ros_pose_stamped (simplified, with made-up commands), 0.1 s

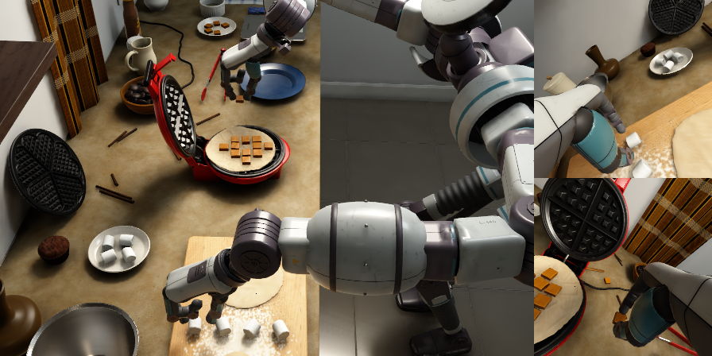R 689 -93 111, 3 0 -100, 99 -14 3, 6, tips 21 39 153, 24 77 155, 8 55 87. L 804 566 71, 0 0 -100, -100 6 0, 16, tips 21 -33 153, 23 -84 155, 9 -55 92. Camera 727 1212 999, -6 -74 -67, -100 9 0
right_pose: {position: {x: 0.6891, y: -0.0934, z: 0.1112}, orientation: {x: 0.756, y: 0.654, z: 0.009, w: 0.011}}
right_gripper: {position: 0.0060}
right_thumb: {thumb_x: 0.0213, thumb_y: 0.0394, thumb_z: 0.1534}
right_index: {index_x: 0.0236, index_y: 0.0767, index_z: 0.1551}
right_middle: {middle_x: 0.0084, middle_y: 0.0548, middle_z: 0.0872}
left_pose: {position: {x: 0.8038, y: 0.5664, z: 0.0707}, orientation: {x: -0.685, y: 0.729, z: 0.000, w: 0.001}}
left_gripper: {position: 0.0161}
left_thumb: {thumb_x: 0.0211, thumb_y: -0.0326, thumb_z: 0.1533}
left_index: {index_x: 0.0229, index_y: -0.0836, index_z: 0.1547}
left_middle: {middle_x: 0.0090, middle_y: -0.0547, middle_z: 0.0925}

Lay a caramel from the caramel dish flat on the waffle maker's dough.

right_pose: {position: {x: 0.6852, y: -0.0338, z: 0.1127}, orientation: {x: 0.739, y: 0.673, z: 0.009, w: 0.011}}
right_gripper: {position: 0.0000}
right_thumb: {thumb_x: 0.0219, thumb_y: 0.0428, thumb_z: 0.1528}
right_index: {index_x: 0.0245, index_y: 0.0738, index_z: 0.1548}
right_middle: {middle_x: 0.0083, middle_y: 0.0547, middle_z: 0.0874}
left_pose: {position: {x: 0.8037, y: 0.5664, z: 0.0712}, orientation: {x: -0.685, y: 0.729, z: 0.000, w: 0.001}}
left_gripper: {position: 0.0165}
left_thumb: {thumb_x: 0.0211, thumb_y: -0.0327, thumb_z: 0.1533}
left_index: {index_x: 0.0223, index_y: -0.0836, index_z: 0.1545}
left_middle: {middle_x: 0.0089, middle_y: -0.0547, middle_z: 0.0926}
